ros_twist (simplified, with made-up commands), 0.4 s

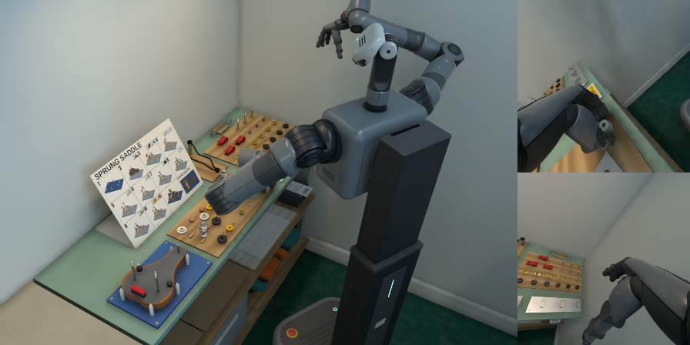R 551 -254 501, 0 0 -100, 100 0 0, 96, tips 17 -13 122, 29 106 123, 6 107 125, -18 107 121. L 450 76 25, -1 0 -100, -36 93 0, 32, tips 16 -23 123, 26 -71 125, 6 -71 125, -13 -40 67. Base. Camera -789 953 1287, 65 -44 -62, -54 -84 3

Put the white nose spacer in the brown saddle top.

right_twist: {linear: {x: 0.000, y: 0.000, z: 0.000}, angular: {x: 0.00, y: 0.00, z: 0.00}}
right_gripper: {position: 0.096}
right_thumb: {thumb_x: 0.000, thumb_y: 0.000, thumb_z: 0.000}
right_index: {index_x: 0.000, index_y: 0.000, index_z: 0.000}
right_middle: {middle_x: 0.000, middle_y: 0.000, middle_z: 0.000}
right_ring: {ring_x: 0.000, ring_y: 0.000, ring_z: 0.000}
left_twist: {linear: {x: 0.000, y: 0.000, z: 0.000}, angular: {x: 0.00, y: 0.00, z: 0.00}}
left_gripper: {position: 0.018}
left_thumb: {thumb_x: 0.000, thumb_y: -0.014, thumb_z: 0.000}
left_index: {index_x: -0.004, index_y: 0.019, index_z: 0.000}
left_middle: {middle_x: 0.000, middle_y: 0.017, middle_z: 0.000}
left_ring: {ring_x: 0.000, ring_y: 0.000, ring_z: 0.000}
cmd_vel: {linear: {x: 0.000, y: 0.000}, angular: {z: 0.000}}
